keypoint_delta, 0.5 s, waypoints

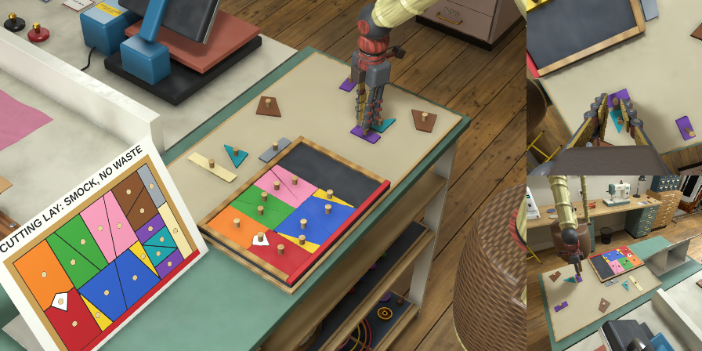R 248 1274 1534, 0 100 -1, -53 1 85, 25. Base. Camera 1354, 0 69 72, 100 1 0

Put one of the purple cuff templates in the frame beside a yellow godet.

R505512504501499503501499503 B500500500
